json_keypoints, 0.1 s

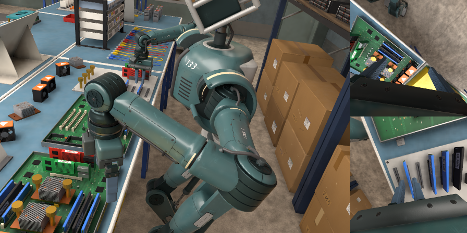R 253 -450 68, 0 2 -100, 98 -22 0, 20. L 351 408 219, 0 0 -100, -26 97 0, 110. Base. Camera 312 913 679, -16 -85 -50, -99 12 12
{"right": {"points": [253.4, -452.4, 188.1, 234.0, -446.1, 68.2, 272.8, -454.7, 68.1]}, "left": {"points": [350.8, 408.3, 338.8, 333.8, 470.7, 218.6, 367.5, 345.1, 219.0]}, "base": [0.0, 0.0, 0.000]}

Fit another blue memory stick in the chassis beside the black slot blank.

{"right": {"points": [249.3, -463.8, 179.1, 229.6, -458.6, 59.2, 268.4, -467.3, 59.1]}, "left": {"points": [351.1, 408.3, 338.5, 334.0, 470.7, 218.3, 367.6, 345.2, 218.6]}, "base": [-0.2, 0.1, 0.000]}
